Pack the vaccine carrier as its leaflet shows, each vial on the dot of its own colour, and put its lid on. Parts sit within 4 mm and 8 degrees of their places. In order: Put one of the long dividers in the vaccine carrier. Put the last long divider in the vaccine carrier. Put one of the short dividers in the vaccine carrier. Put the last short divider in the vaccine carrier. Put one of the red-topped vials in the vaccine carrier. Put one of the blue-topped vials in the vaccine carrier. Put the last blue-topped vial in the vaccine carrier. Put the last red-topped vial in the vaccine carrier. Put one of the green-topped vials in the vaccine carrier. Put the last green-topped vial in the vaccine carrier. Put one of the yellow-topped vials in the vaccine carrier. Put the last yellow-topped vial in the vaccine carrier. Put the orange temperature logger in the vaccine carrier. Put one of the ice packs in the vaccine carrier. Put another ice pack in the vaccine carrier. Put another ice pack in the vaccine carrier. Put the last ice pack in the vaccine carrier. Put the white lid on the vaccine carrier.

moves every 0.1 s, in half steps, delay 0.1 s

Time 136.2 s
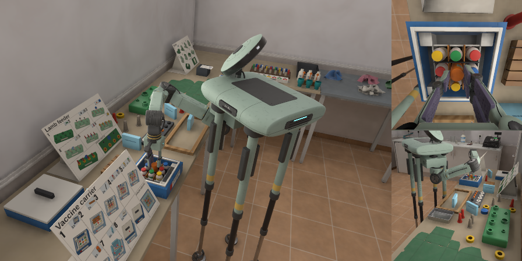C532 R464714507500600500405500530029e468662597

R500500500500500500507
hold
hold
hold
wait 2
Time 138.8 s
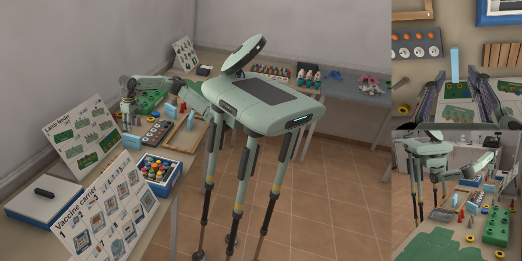C532 R423701569500600500468500405048e482667632

hold
hold
hold
hold
R502500500
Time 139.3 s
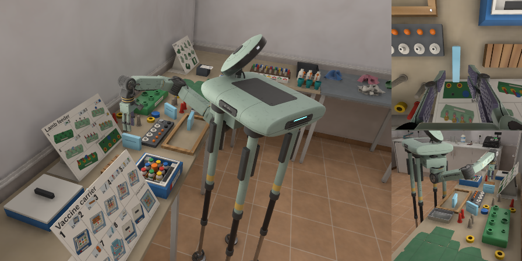C532 R423701569500600500469500405048e482667632

hold
hold
hold
R502526500
R502552502
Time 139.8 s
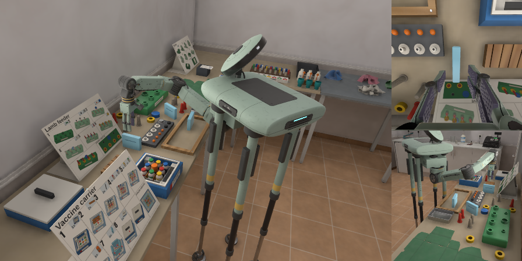C532 R423702569500600500469500405048e482668633

R500562502
R502558502
R502548500500500502500
R500534500500500502467
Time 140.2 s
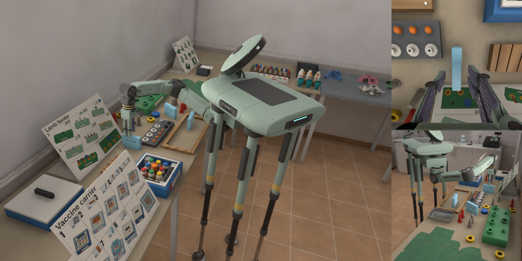C532 R424714569500600500468500405048e482674636

R500518500
R500506500
hold
hold
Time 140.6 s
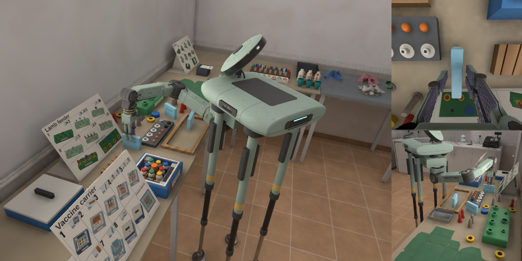C532 R424717569500600500469500405032e482675636

hold
hold
hold
R500494500
R500466500500500500490
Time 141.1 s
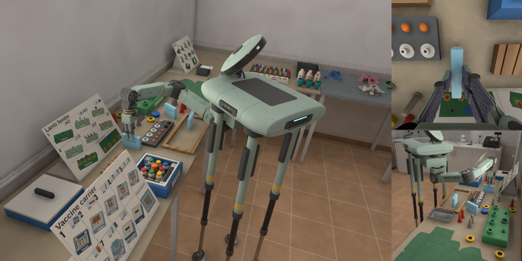C532 R424717569500600500469500405023e482675636

R500432500
R505408495
R514404487
R532414467
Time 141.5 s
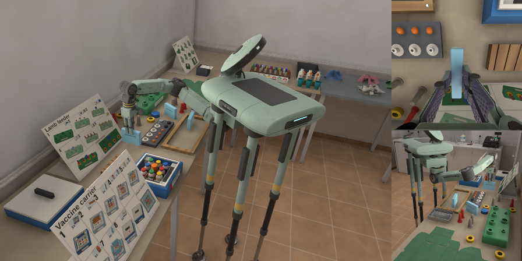C532 R424703568500600500468499405023e482666633

R553434448
R569456431
R578474421
R583488418
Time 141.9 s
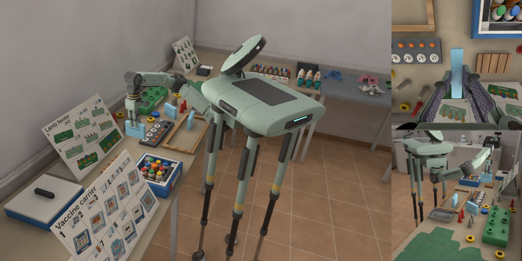C532 R436691557499600500469500405023e483659628

R587496415500500498500
R587500417500498498500
R587500415
R582500420e480490451
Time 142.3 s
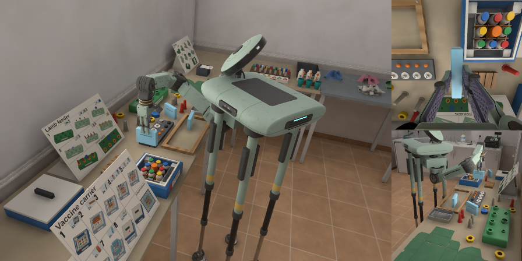C532 R454690539499600500469500405023e481654620

R577502425e471504447
R561512440e475508458
R537518462
R517514482
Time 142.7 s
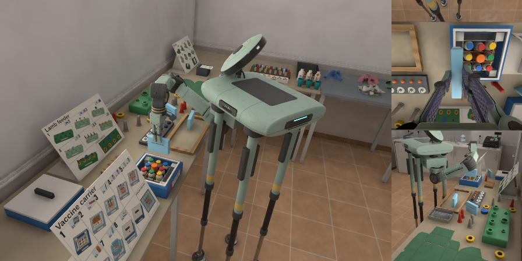C532 R469692525499600500470500405023e477655612

hold
hold
hold
hold
R498518500
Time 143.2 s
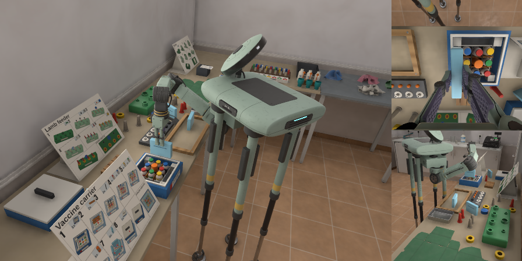C532 R470693524500600500469500405023e476655611

R498538500
R500546500
R500546500
R500550500
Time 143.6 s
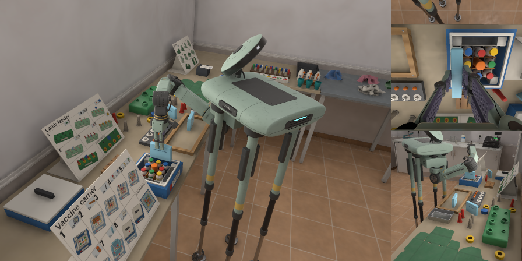C532 R470701524500600500469500405023e475658612

R500558502
R500552500
R500540500
R500520500
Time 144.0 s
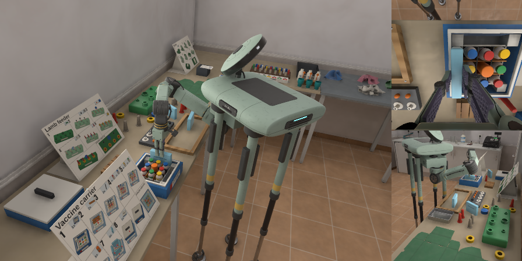C532 R470712524500600500469500405023e473663614

R500506500500500500510
R500500500500500500507
hold
hold
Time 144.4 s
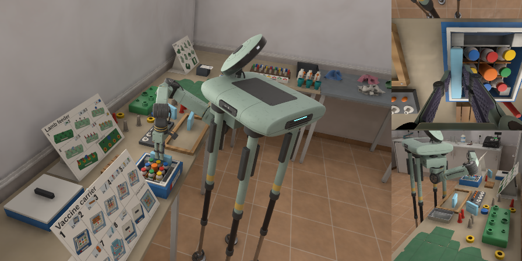C532 R470714524500600500469500405030e473663614

R500494500
R500464502
R504434509500502500500
R514430540500514500500
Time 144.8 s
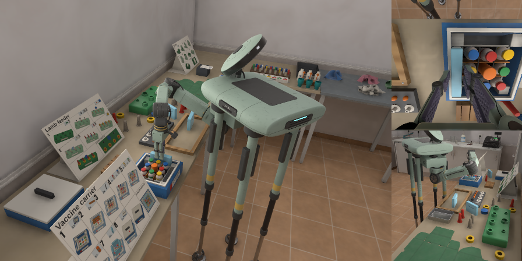C532 R470709524500600500469500405030e474661614

R525444572500526500518
R531466602500538500500
R535486611502542498500
R538496617502544498500
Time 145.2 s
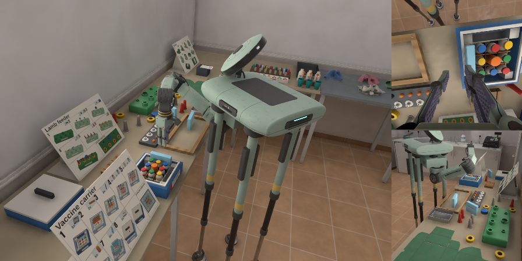C532 R475699541499600499450499413041e486657631

R541500618502544498500
R539502621502544498500
R539502623502544498500
R541502622502544500500
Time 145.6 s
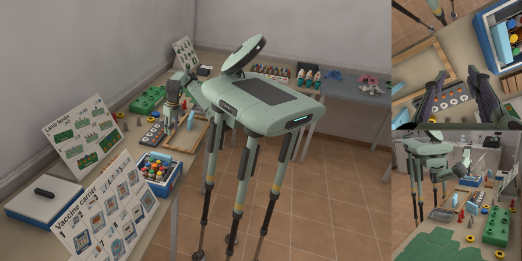C532 R483698565500600500426499433048e506662653

R541502620502544500500
R539502619502544498500e647520560
R539500623502546498500e678498541
R539500621502546498500e690488520
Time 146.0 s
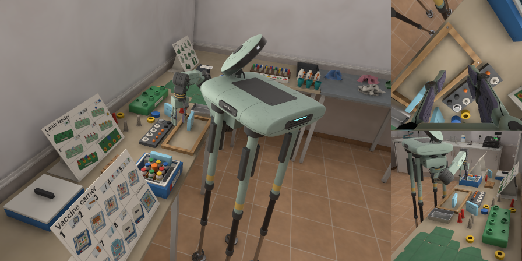C532 R491698591500600500409499460048e537667666

R541500618502544500500e680494500
R539502619502544500500e667492480
R539500621502544500500e651496469
R539500619500544500500e632492457
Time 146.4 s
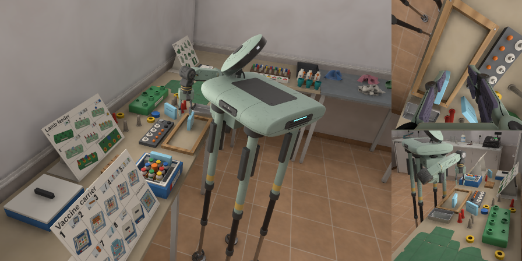C532 R499698615500600500400500491048e573666664

R535504611502540500500e604498460
R527514584502530500500e566506472
R518520558502520500500e545502479
R508516529502510500500e523494485
